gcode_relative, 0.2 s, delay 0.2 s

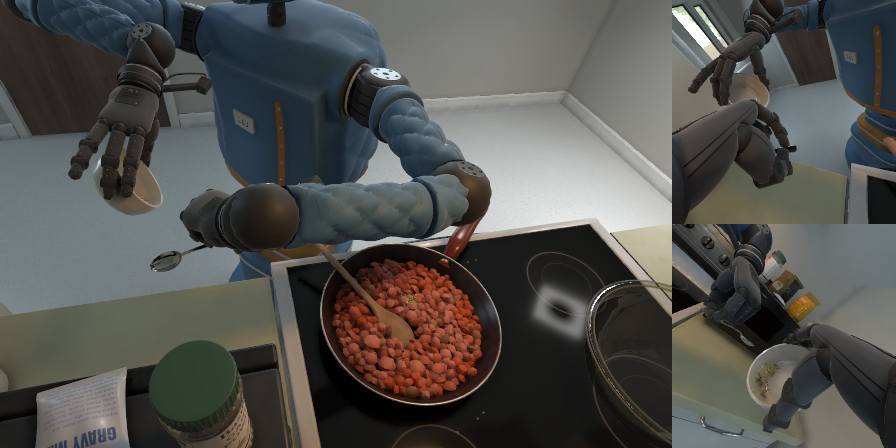R 513 53 215, 48 13 -87, 71 53 47, 96, tips 11 -14 120, 29 110 121, 6 107 127, -22 144 97. L 491 212 162, -17 -13 -98, 6 99 -15, 0, tips 17 -36 108, 24 -51 109, 6 -44 68, -13 -41 61. Camera 772 539 644, -61 -31 -73, -52 85 8

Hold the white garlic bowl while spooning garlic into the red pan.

T1 G91 G1 X0.0 Y0.1 Z0.0 A0.0 B0.0 C0.0 S90.9
T2 G91 G1 X-25.0 Y-1.4 Z22.7 A-5.0 B5.8 C1.6 S0.5
